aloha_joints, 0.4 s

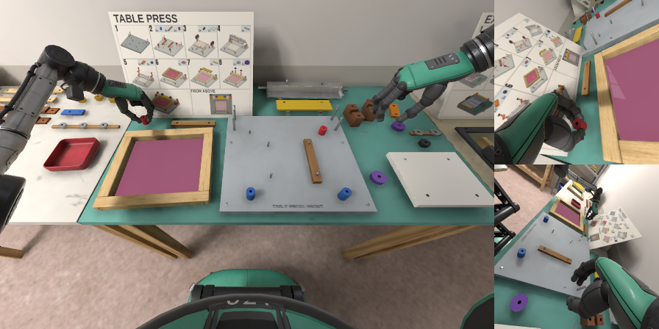R joints -32 109 36 93 139 -68 -71, 480 -337 158, 1 0 -100, 25 97 0, 29, tips 15 25 124, 24 69 125, 7 69 125, -10 41 65, -21 39 59. L joints 60 42 -29 58 81 -82 -62, 613 344 37, 0 0 -100, -50 87 0, 12, tips 15 -33 123, 24 -60 125, 5 -59 124, -10 -41 57, -22 -41 52. Torso joints 221. Base. Head 0 46. Camera 144 0 440, 57 0 -82, 0 -100 0
[1.051, 0.725, -0.499, 1.013, 1.415, -1.435, -1.086, 0.12, 0.015, -0.033, 0.123, 0.024, -0.060, 0.125, 0.005, -0.059, 0.124, -0.010, -0.041, 0.057, -0.022, -0.041, 0.052, -0.556, 1.895, 0.625, 1.623, 2.423, -1.178, -1.240, 0.30, 0.015, 0.025, 0.124, 0.024, 0.069, 0.125, 0.007, 0.069, 0.125, -0.010, 0.041, 0.065, -0.021, 0.039, 0.059, 0.221, 0.000, 0.000, 0.000, 0.001, 0.808]

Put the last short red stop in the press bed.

[1.111, 0.738, -0.500, 1.178, 1.410, -1.528, -0.921, 0.00, 0.016, -0.053, 0.116, 0.021, -0.048, 0.121, 0.005, -0.051, 0.121, -0.010, -0.042, 0.056, -0.022, -0.042, 0.051, -0.558, 1.895, 0.625, 1.622, 2.424, -1.178, -1.242, 0.30, 0.015, 0.025, 0.124, 0.024, 0.068, 0.125, 0.007, 0.069, 0.125, -0.010, 0.041, 0.066, -0.021, 0.039, 0.059, 0.221, 0.000, 0.000, 0.000, 0.001, 0.807]
